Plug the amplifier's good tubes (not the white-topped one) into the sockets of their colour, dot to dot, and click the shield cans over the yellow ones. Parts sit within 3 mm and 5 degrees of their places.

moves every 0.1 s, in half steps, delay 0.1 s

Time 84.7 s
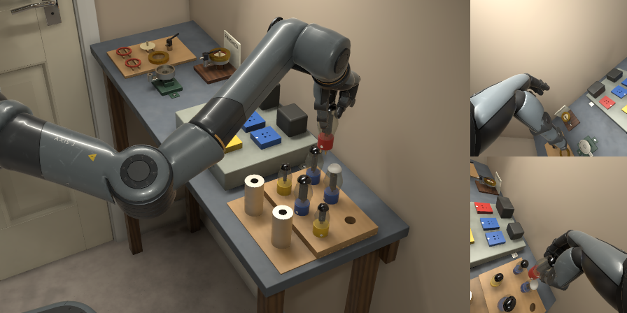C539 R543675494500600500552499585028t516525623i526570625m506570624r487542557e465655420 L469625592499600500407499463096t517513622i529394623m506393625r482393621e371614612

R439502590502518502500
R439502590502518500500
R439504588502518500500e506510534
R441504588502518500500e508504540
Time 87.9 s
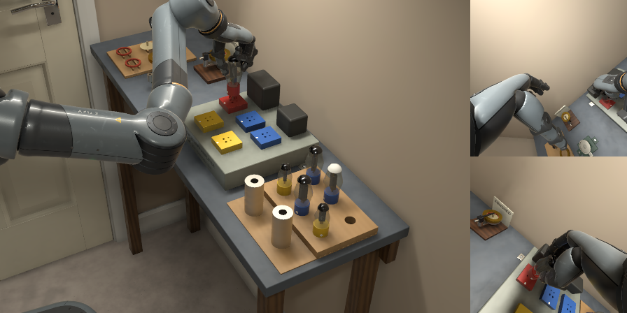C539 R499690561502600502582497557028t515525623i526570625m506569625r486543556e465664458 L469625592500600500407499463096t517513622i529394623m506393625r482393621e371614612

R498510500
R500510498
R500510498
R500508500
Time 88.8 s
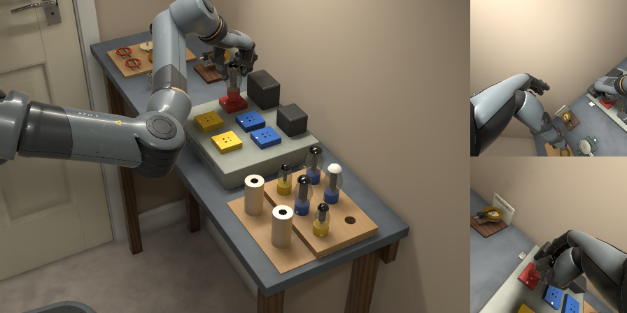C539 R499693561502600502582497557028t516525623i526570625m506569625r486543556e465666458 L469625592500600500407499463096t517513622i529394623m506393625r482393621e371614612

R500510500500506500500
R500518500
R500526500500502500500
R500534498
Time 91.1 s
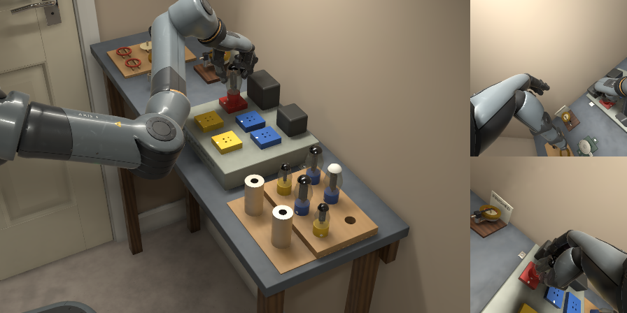C539 R499695561503600502584497555033t516522623i526572625m506571625r486543556e464667458 L469625592500600500407499463096t517513622i529394623m506393625r482393621e371614612

Rt500497500i500503500m500503500
Rm500503500
Ri500500499
Rt501499500i500498500m500499500r500498504
R500500498t501500500r500497506
Rr500498507
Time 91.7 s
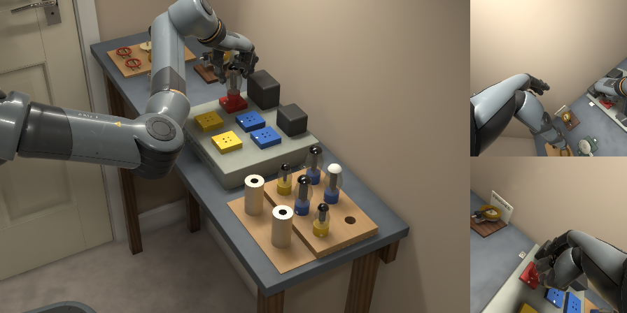C539 R499695561503600502584497555038t516520623i526574624m506575625r486543557e464667458 L469625592500600500407499463096t517513622i529394623m506393625r482393621e371614612

Rr500499506
R500496500t500497500i500503500m500503500r500500504
R500472500r500500503
R502446496t500498500m500502500
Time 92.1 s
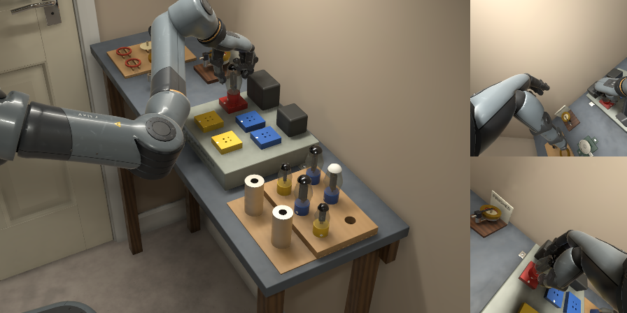C539 R499694561502600502584497555037t517520623i526574625m506574625r487540565e464667458 L469625592500600500407499463096t517513622i529394623m506393625r482393621e371614612

R510436478500496500500e514470484
R520444454498492500500i500499500
R531470428500488500500i500499500
R539500408500484502500
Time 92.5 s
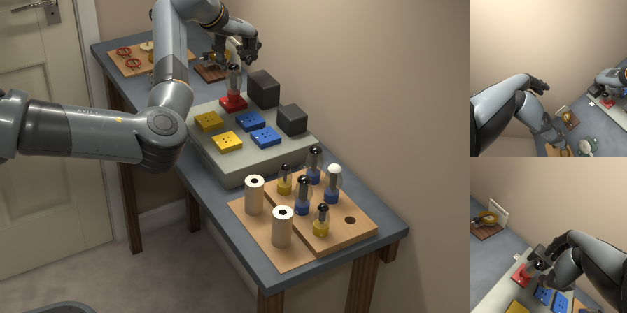C539 R501683557503600502582497557042t517518623i526576625m506576625r487540566e467662455 L469625593500600500407499463096t517513622i529394623m506393625r482393621e371614612

R543516400500484502500
R545516402498484502500
R543516404498484502500e491498412
R543516404498482500500
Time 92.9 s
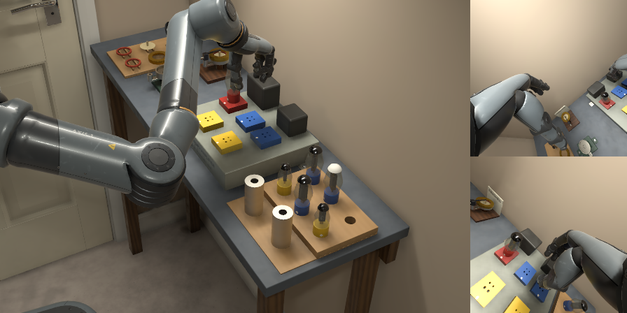C539 R510684536502600502575498566041t517517623i526575625m506576625r487540566e466665436 L469625592500600500407499463096t517513622i529394623m506393625r482393621e371614612

R543516402498482500500
R543516402500484502500
R543516402500484502500
R543516404498484502500
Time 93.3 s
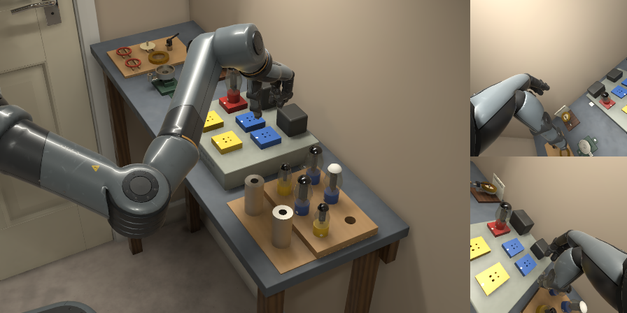C539 R518688515501600502566498575041t517517623i526575625m506576625r487540566e462664418 L469625592500600500407499463096t517513622i529394623m506393625r482393621e371614612

R543516404498484502500
R543516406498482500500
R539514410500484500500
R537514416500486502500
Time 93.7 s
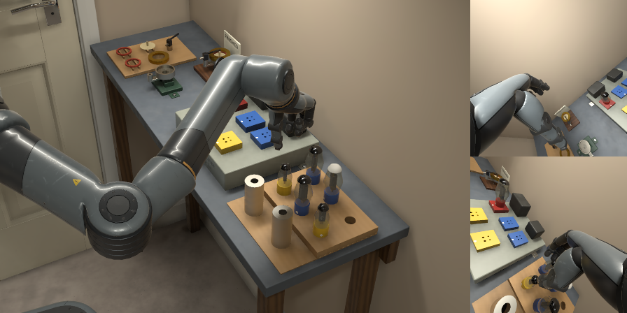C539 R527691494500600501556499583041t517517623i526575625m506576625r487540566e457662407 L469625592500600500407499463096t517513622i529394623m506393625r482393621e371614612

R529512434498488502500
R520506456498492500500
R512504474
R506502486500498500500
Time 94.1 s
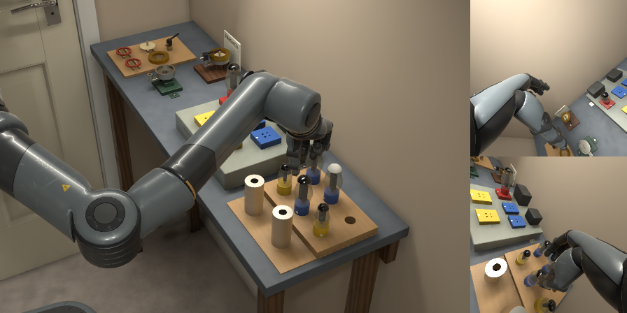C539 R533693479500600500549500587041t517517623i526575625m506576625r487540566e455660402 L469625592500600500407499463096t517513622i529394623m506393625r482393621e371614612

R502500494
R500500498
hold
hold
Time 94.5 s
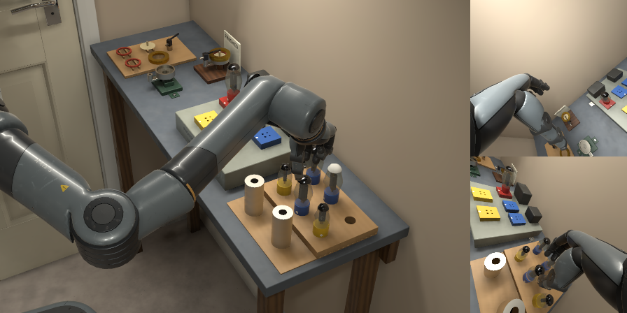C539 R534694477500600501548500588041t517517623i526575625m506576625r487540566e455660402 L469625592500600500407499463096t517513622i529394623m506393625r482393621e371614612

hold
R500518500
R500538500e498506498
R500548500
R502544500t500503500i500498500m500498500
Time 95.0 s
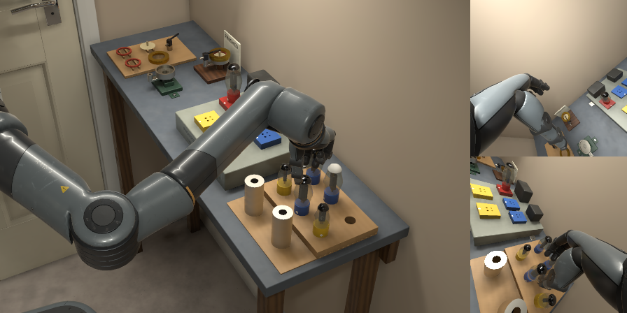C539 R534698477499600500548500588041t517517623i526575625m506576625r487540566e454661402 L469625592500600500407499463096t517513622i529394623m506393625r482393621e371614612

R500542500t501505500i500497500m500497499
R498536500t500502500i500499500m500498500
R500520500
hold
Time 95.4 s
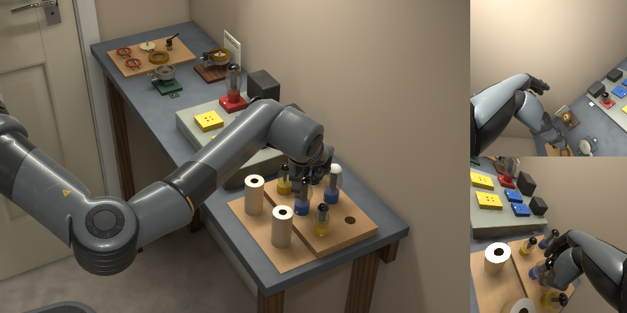C539 R534707477499600500548500588036t517521623i526573625m506573624r487540566e453664402 L469625592500600500407499463096t517513622i529394623m506393625r482393621e371614612

hold
Rt500502500i500497500m500497500
Rt500504500i499495500m500494500
Ri499494500
Rt500504500i499494500m500494500
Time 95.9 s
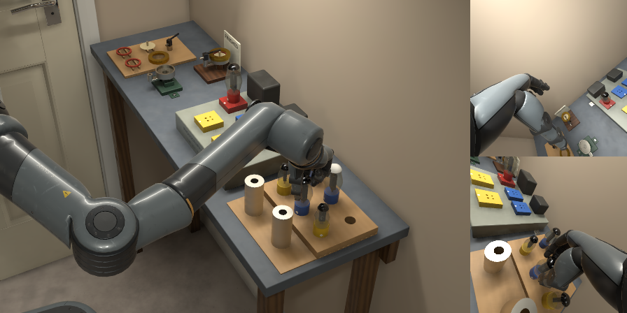C539 R534707477500600500548500588033t517521623i526571625m506571625r487540566e453664402 L469625592500600500407499463096t517513622i529394623m506393625r482393621e371614612

Rt500501500i500499500m500499500
Rt501516497i499493498m500493497r500500499
Rt503531490i499486496m500486494r500500497
Rt505540483i498480493m500481491
Rr500500497
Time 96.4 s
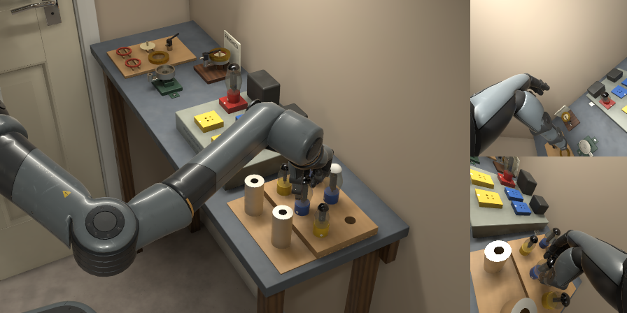C539 R534707477500600500548500588027t517524624i525568625m506568625r487540565e453664402 L469625592500600500407499463096t517513622i529394623m506393625r482393621e371614612

Rt505539483i498478492m500478490r500500497
Rr500500497
Rr500500497
hold
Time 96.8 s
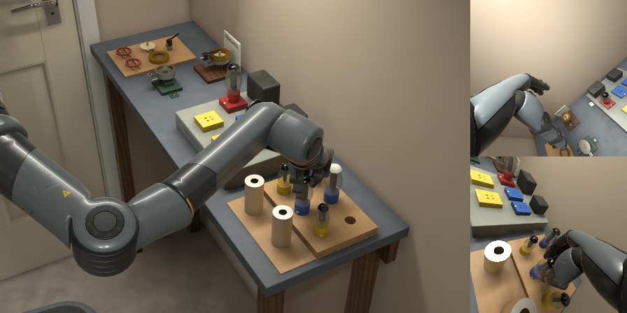C539 R534707477500600500548500588026t516526623i525568625m506568625r487540561e453664402 L469625592500600500407499463096t517513622i529394623m506393625r482393621e371614612

R500498500r500501497
R500484500
R500464500
R500442500r500501498
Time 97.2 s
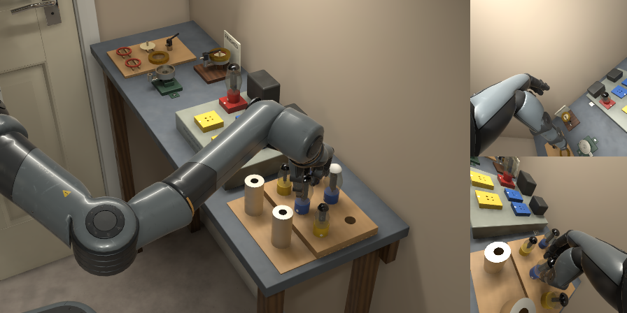C539 R534705477499600500548500588026t516526623i525568625m506568625r487541558e453664402 L469625592499600500407499463096t517513622i529394623m506393625r482393621e371614612

R498432500
R498438500
R500454500498500500500
R500474500
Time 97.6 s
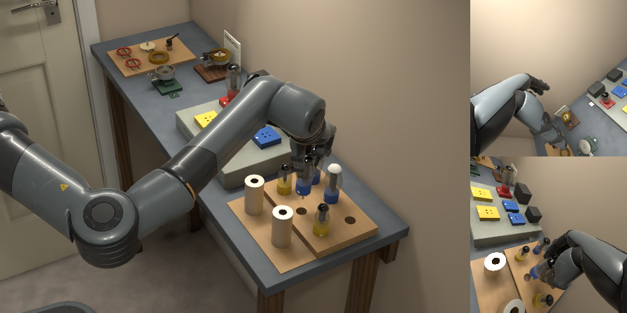C539 R534692477500600500548500588026t516526623i525568625m506568625r487542556e455660402 L469625592500600500407499463096t517513622i529394623m506393625r482393621e371614612

R500492500
hold
hold
R498476506
R494454516500502500500
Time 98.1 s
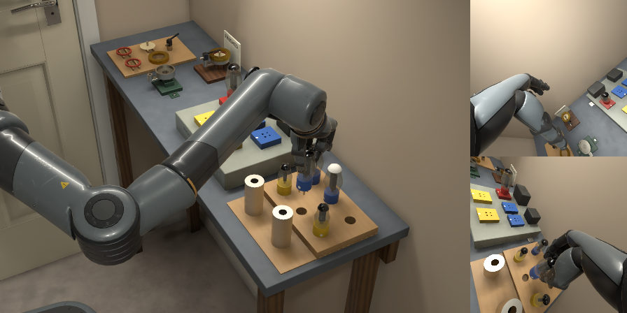C539 R534690477500600500548500588026t516526623i525568625m506568625r487542556e455658402 L469625592500600500407499463096t517513622i529394623m506393625r482393621e371614612

R482452544500506500500
R469468572500512500500
R463486588500514498500
R461500592502514498500
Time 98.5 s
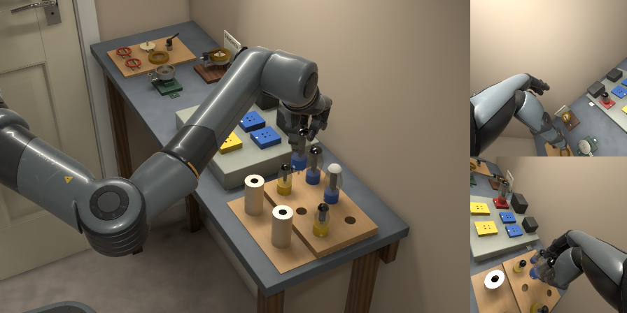C539 R531682486499600500552500586026t516526623i525568625m506568625r487542556e458656405 L469625592500600500407499463096t517513622i529394623m506393625r482393621e371614612

R461506594502514498500
R461508594500516500500
R459506594500516500500
R459506594502514498500
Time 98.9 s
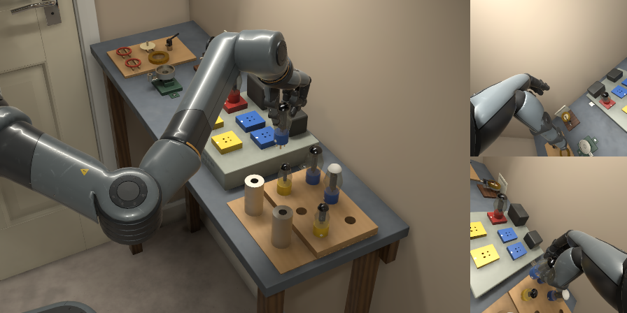C539 R523683506500600500561500579026t516526623i525568625m506568625r487542556e462659414 L469625592499600500407499463096t517513622i529394623m506393625r482393621e371614612

R459506594502514498500
R461506592502514498500e515504566
R465506584500514500500
R469506572500512500500t507538484r500501500
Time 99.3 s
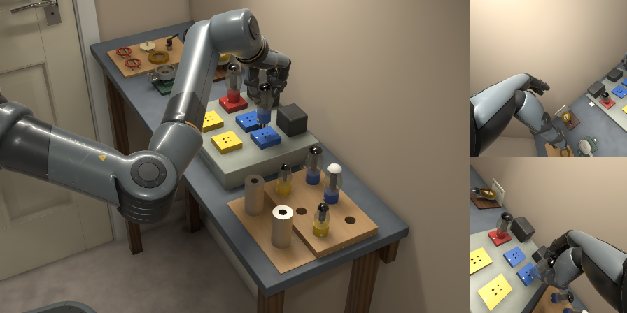C539 R515684527501600501569499572026t516526623i525568625m506568625r487542556e466662428 L469625592500600500407499463096t517513622i529394623m506393625r482393621e371614612

R476506556500510498500
R482504544502506498500
R488510528502504500500
R492514516
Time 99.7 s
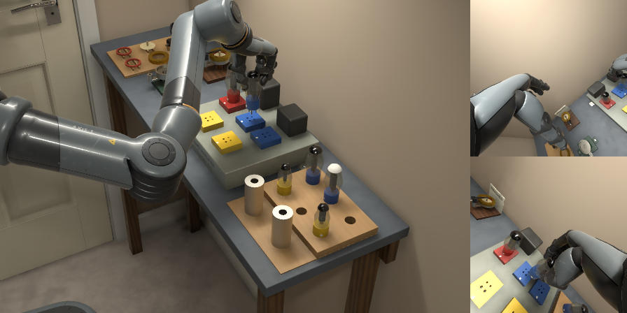C539 R510685540502600501574498567026t517525623i525568625m506568625r486543556e467663439 L469625592499600500407499463096t517513622i529394623m506393625r482393621e371614612

R496518508
R500516502
R500512500
R500508500
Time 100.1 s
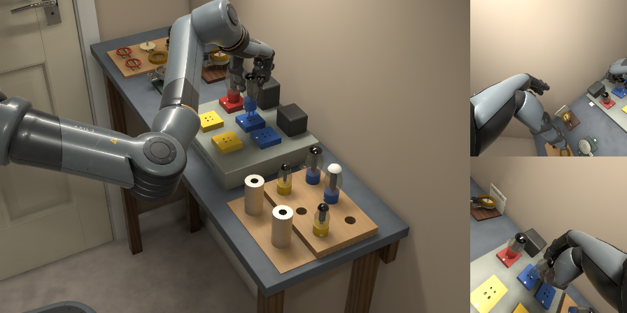C539 R509689543502600501575498566026t517525623i525568625m506568625r486543556e467664441 L469625592500600500407499463096t517513622i529394623m506393625r482393621e371614612

hold
hold
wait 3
R502502498500498500500
R504506498500494500500
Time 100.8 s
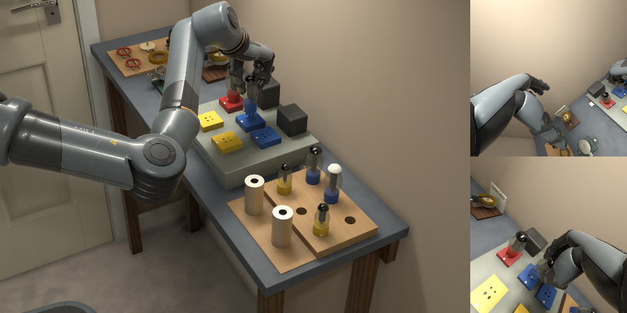C539 R509690543502600501575498566026t517525623i525568625m506568625r486543556e466665441 L469625592500600500407499463096t517513622i529394623m506393625r482393621e371614612

R502508500
R500508500
R498508500
R500510500t504539483
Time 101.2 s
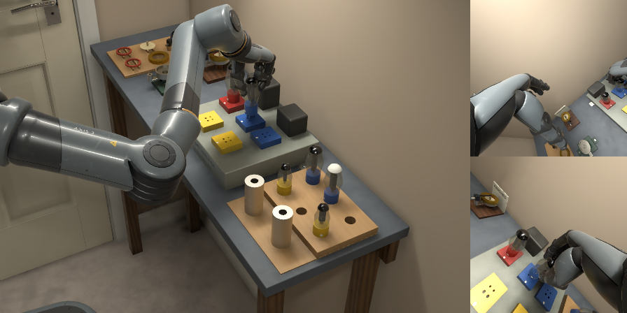C539 R509692543502600501573498568026t517525623i525568625m506568625r486543556e466665440 L469625592500600500407499463096t517513622i529394623m506393625r482393621e371614612

R500510500
R500510500
R498508500
hold
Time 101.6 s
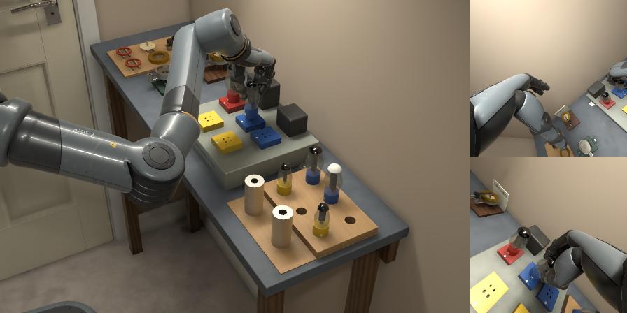C539 R509694543501600501573498568026t516525623i525568625m506568625r486543556e466666440 L469625592500600500407499463096t517513622i529394623m506393625r482393621e371614612

hold
R500498500
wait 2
R500504500500504500500
R500512500500506500500
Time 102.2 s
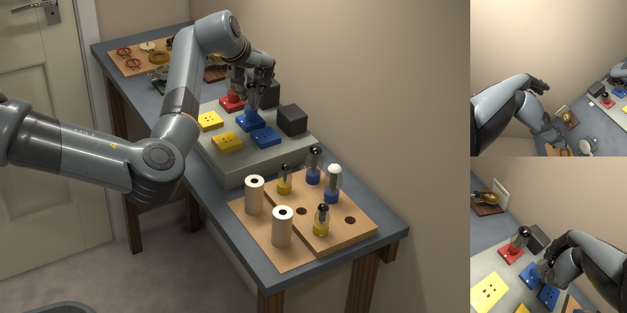C539 R509694543502600501573498568026t516525623i525568625m506568625r486543556e466666440 L469625592500600500407499463096t517513622i529394623m506393625r482393621e371614612

R500522500
R500526500500502500500
R500536498
R500546498
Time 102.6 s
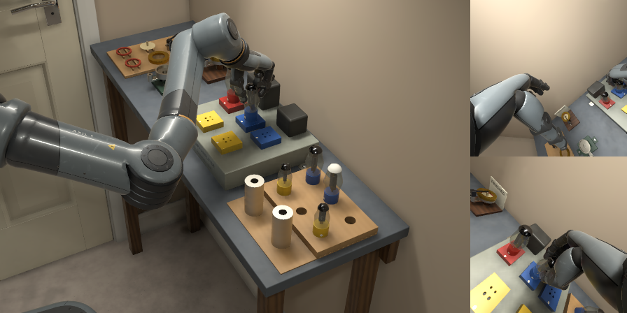C539 R509696543503600502575497566026t516525623i525568625m506568625r486543556e465668440 L468625592500600500407500463096t517513622i529394623m506393625r482393621e371614612

R502546498
R502544498
R502532498
R502520498
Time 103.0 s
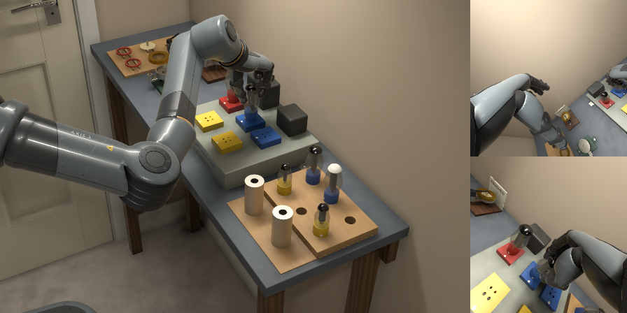C539 R509696543503600502575496566026t515526623i525568625m506568625r486543556e465668440 L468625592500600500407500463096t517513622i529394623m506393625r482393621e371614612

R502508498
R502498498
R500494498
R500492498
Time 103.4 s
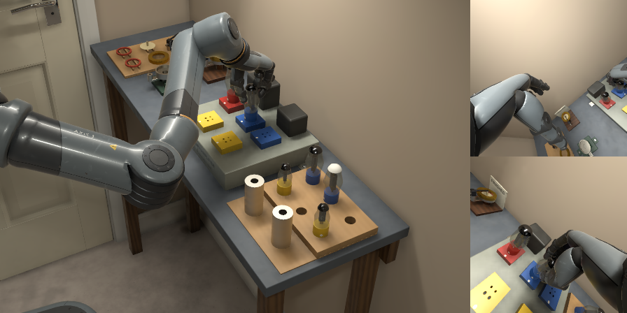C539 R509696543501600501575498566026t515525623i525567625m506568625r486543556e465668440 L469625592499600500407499463096t517513622i529394623m506393625r482393621e371614612

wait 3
R500496500
R500500500t504530489i499484495m500483493
Rt501511498i500495499m500494499
Rt500499500i500501500m500501500
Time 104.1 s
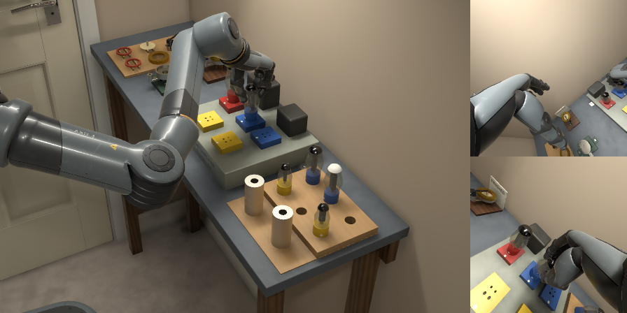C539 R509696543502600501575498566026t516525623i525567625m506568625r486543556e465668440 L469625592500600500407499463096t517513622i529394623m506393625r482393621e371614612

Rt500499500i500501500m500501500
Rt500499500i500502500m500502500
Rt500499500i500502500m500502500
Rt500498500i500503500m500503500
Rt500498499
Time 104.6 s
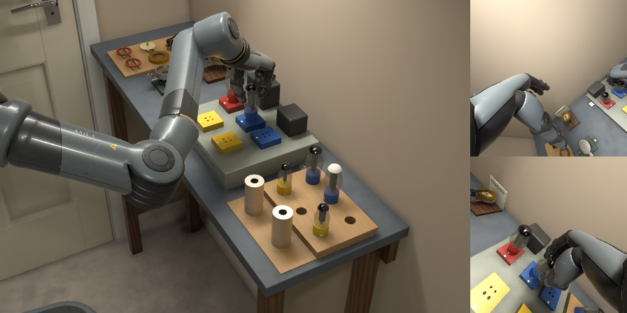C539 R509696543502600501575498566033t516522623i526571625m506571625r486543556e465668440 L469625592500600500407499463096t517513622i529394623m506393625r482393621e371614612

Ri500501500m500501500
Rt501500500i500499500r500499505
Rm500499500
Rt501501501m500499499r500499505
Rr500499505
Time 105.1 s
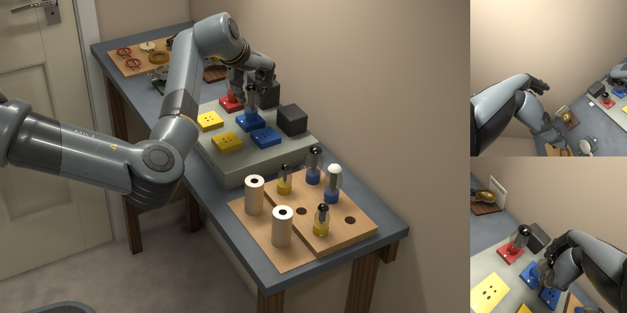C539 R509696543502600501575498566034t516521623i526571625m506572625r487542561e465668440 L469625592500600500407499463096t517513622i529394623m506393625r482393621e371614612

R498496500t500498500i500503499m500503499r500499505
R498474500t500497500i500504500m500504500r500499504e508482500
R502450496500502500500
R518450478500510500500
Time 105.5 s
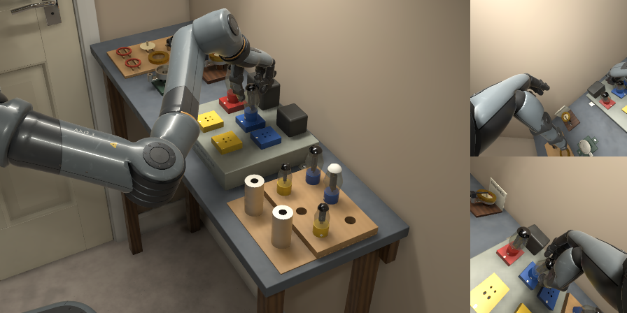C539 R509692542502600501575498566038t516519623i526574625m506575624r487541566e466666440 L469625592499600500407499463096t517513622i529394623m506393625r482393621e371614612

R536466456498520500500i500501500
R551488436498530502500
R559506426500536502500
R563516423500538500500
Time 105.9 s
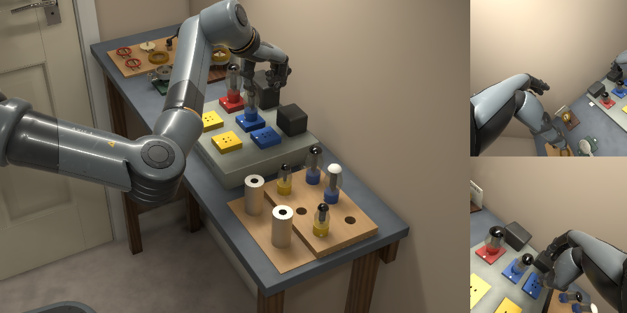C539 R517687532501600500585499552040t516518623i526575625m506575625r487541566e467663437 L469625592500600500407500463096t517513622i529394623m506393625r482393621e371614612

R563518425500536500500
R563518427498536500500e496498474
R561516424498536500500e498494478
R559514428500534500500e498496482
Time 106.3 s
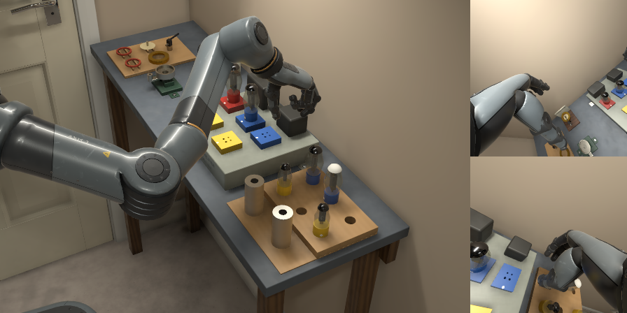C539 R530690515501600500596499527040t516518623i526575625m506575625r487541566e466664430 L469625592500600500407499463096t517513622i529394623m506393625r482393621e371614612

R553514434500532500500
R540512450500524502500
R528508466500516500500
R516504480498510500500
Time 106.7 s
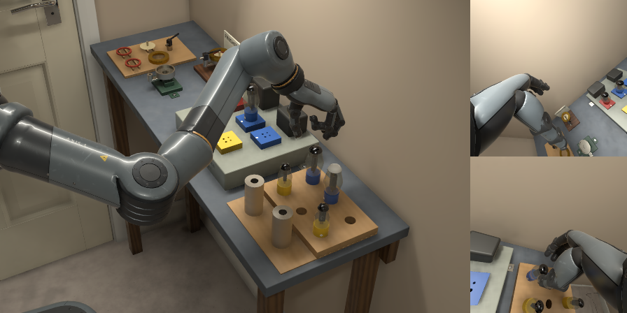C539 R540693503500600500600500507040t516518623i526575625m506575625r487541566e465663427 L469625592500600500407499463096t517513622i529394623m506393625r482393621e371614612

R508502488498506500500
hold
hold
hold
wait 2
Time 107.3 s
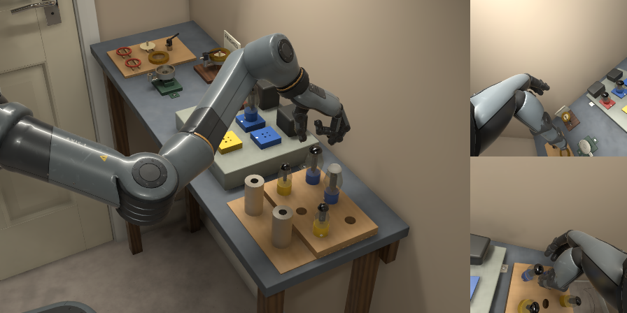C539 R542694500500600500600500503040t516518623i526575625m506575625r487541566e465663427 L469625592500600500407499463096t517513622i529394623m506393625r482393621e371614612

R500518502
R498538502
R498550500
R500546500t501501500
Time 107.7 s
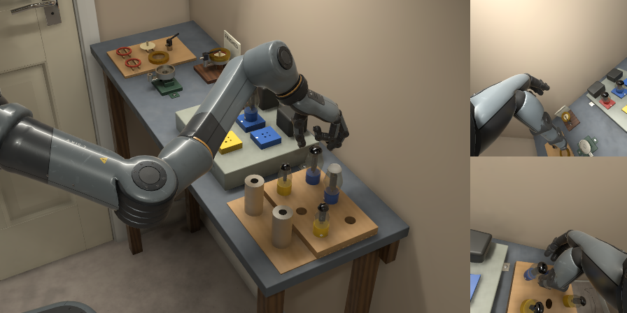C539 R542699501500600499600500503040t516518623i526575625m506575625r487541566e465665427 L469625592500600500407499463096t517513622i529394623m506393625r482393621e371614612

R500542500t501505500i500497500m500498500
R500536502t500502500i500498500
R500522500t500506499i500497499m500497499
Rt500499500i500499500m500499500
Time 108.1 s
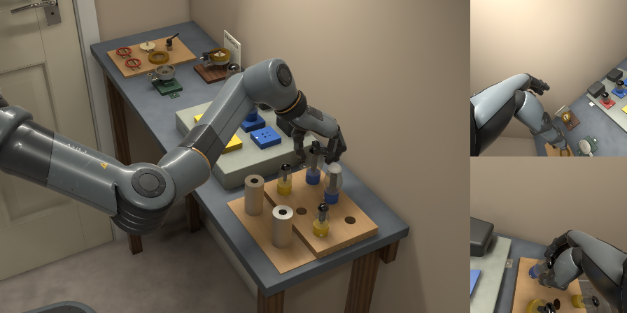C539 R542707501500600499600500503036t517521624i526573625m506574625r487541566e463669427 L469625592500600500407499463096t517513622i529394623m506393625r482393621e371614612

Ri500501500
Rt500501500i500499500m500498500
Rt500504500i500496500m500495500
hold
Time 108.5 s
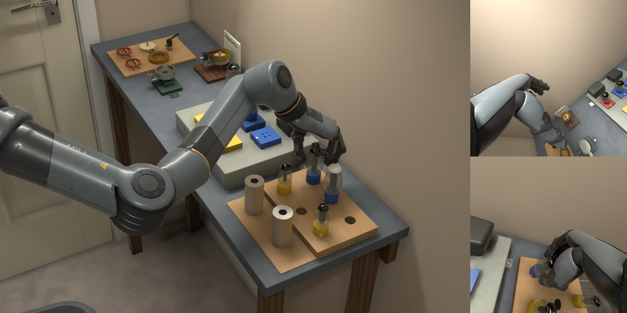C539 R542708501500600499600500503034t517522623i526573624m506572624r487541566e463669427 L469625592500600500407499463096t517513622i529394623m506393625r482393621e371614612

Rt500504500i500496500m500496500
Rt500507499m500498499
Rt502522494i499491498m500491497r500500498
Rt504536486i499484495m500484493r500500497
Rt505538484i498481494m500482492
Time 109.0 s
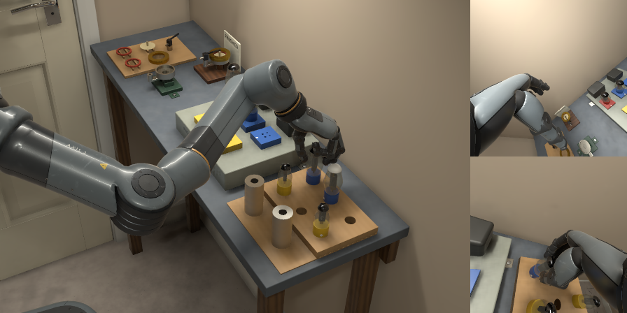C539 R542707501500600499600500503027t517526623i526570625m506569624r487541565e463669427 L469625592500600500407499463096t517513622i529394623m506393625r482393621e371614612

Rt505538483i498479493m500479491r500500497
Rt505537484r500500497
hold
Rr500500497
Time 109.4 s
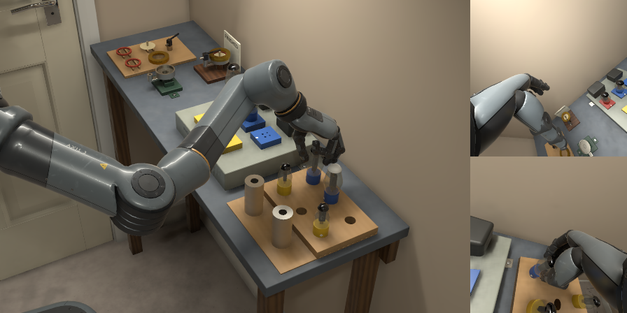C539 R542707501500600499600500503026t516527623i526570624m506569625r487541561e463669427 L469625592500600500407499463096t517513622i529394623m506393625r482393621e371614612

hold
R498498500
R498482500t506537484r500501498
R500464500
R500442500e510472498
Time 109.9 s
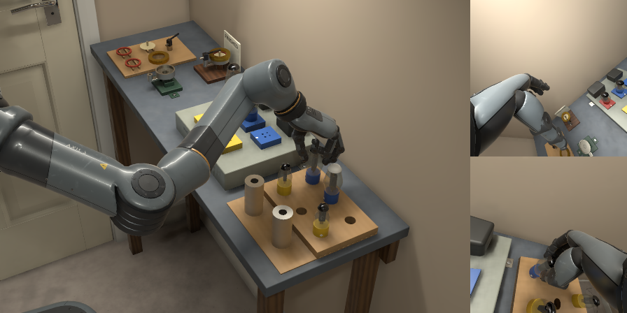C539 R542706501500600499600500503026t516527623i526570624m506569625r487541559e463669427 L469625592499600500407499463096t517513622i529394623m506393625r482393621e371614612

R500434500r500501499
R500438500
R500454500
R500474500
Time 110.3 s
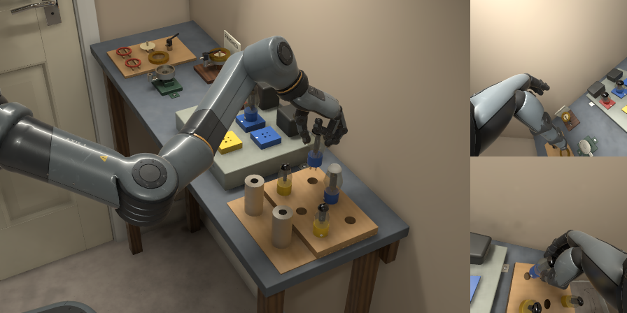C539 R542694501500600500600500503026t516527623i526570624m506569625r487542557e465663427 L469625592500600500407499463096t517513622i529394623m506393625r482393621e371614612

hold
hold
R496474502500498500500
R492448506500494500500
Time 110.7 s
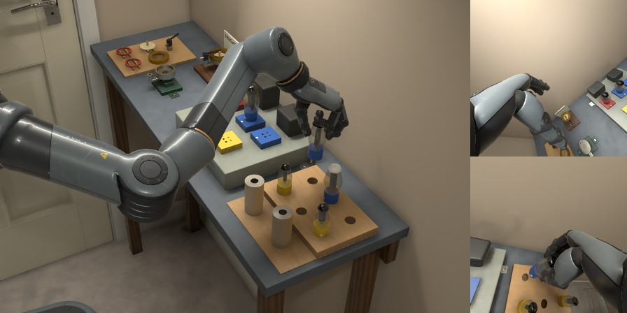C539 R542691501500600500600500503026t516527623i526570624m506569625r486542557e466662427 L469625592499600500407499463096t517513622i529394623m506393625r482393621e371614612

R482444518500482498500
R468462530500470498500
R462478538500464500500
R464490538500464500500t507537484i498479493
